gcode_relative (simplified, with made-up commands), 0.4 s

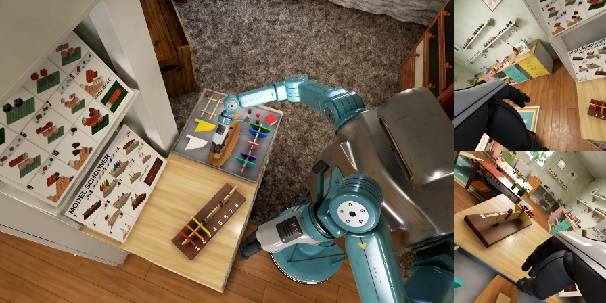R 401 -451 128, 10 8 -99, 76 64 13, 13, tips 15 33 125, 21 61 126, 4 61 126. L 448 71 670, 0 0 -100, -100 0 0, 96, tips 15 12 123, 21 -106 124, 4 -106 125. Base. Camera 568 146 1273, -15 -44 -88, -95 33 0

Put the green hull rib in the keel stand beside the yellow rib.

T1 G91 G1 X-85.8 Y-46.5 Z-0.5 A0.3 B-0.3 C3.8 S13.3
